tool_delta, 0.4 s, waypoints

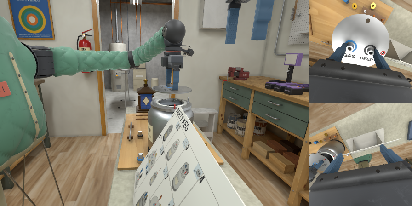R 176 -34 374, 0 100 0, -2 0 -100, 110. L 74 127 729, -1 100 1, 22 1 -97, 79. Base. Camera 1189, 0 27 96, 100 -1 0

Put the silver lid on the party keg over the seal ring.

R500500500500500500500 L487534508499500515490 B500500500
